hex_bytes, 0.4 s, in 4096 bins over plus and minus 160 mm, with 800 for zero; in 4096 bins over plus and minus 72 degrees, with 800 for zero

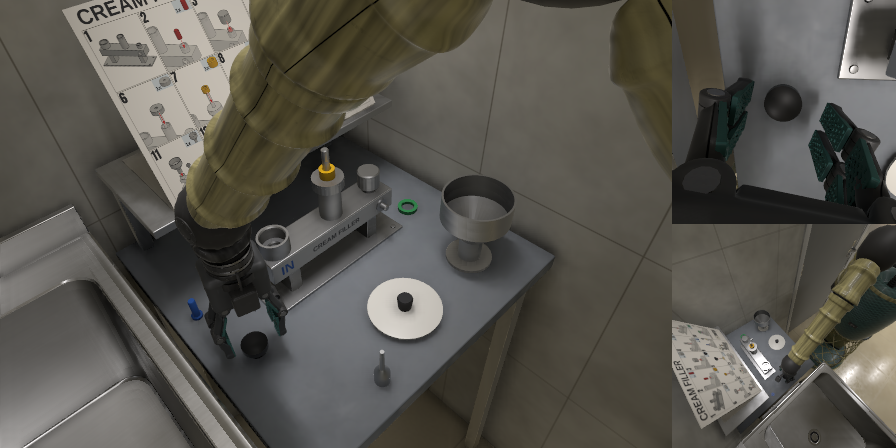R -167 601 418, -1 100 0, 89 1 45, 67. Camera 666, -5 69 72, 100 7 0

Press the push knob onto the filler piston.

8077F49508008008007C3
